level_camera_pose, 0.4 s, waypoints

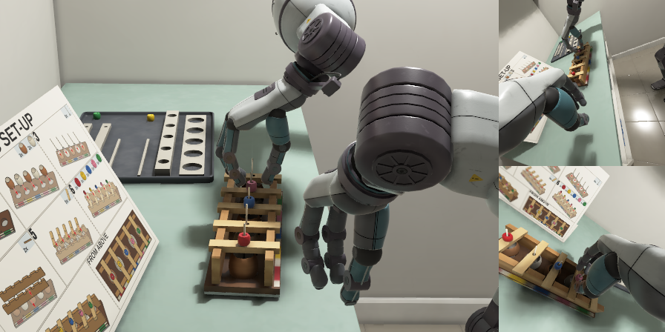R 14 462 1086, -2 100 2, -100 -2 6, 25, tips 21 35 153, 34 80 155, 9 81 155. L 110 417 678, 0 100 0, 40 0 -92, 20, tips 21 -38 153, 30 -78 155, 6 -78 154. Base. Camera 559, 1 38 92, 100 -2 0
R504615522498600502400498506025t500500500i500500500m500500500 L528604419500600500540500408020t500500500i500500500m500500500 B500500500

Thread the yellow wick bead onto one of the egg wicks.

R501604526498600502400498506025t500501500m500499500 L528604419500600501541500409020m500500501
